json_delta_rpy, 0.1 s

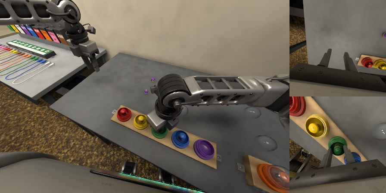R 274 -23 58, 0 0 -100, 71 -70 0, 36. L 470 330 157, 0 0 -100, -30 -95 0, 40. Base. Head 10 51. Camera 115 13 430, 62 11 -77, 18 -98 0

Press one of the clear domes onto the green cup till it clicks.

{"right": {"position": {"x": 0.9, "y": -2.4, "z": 8.0}}}
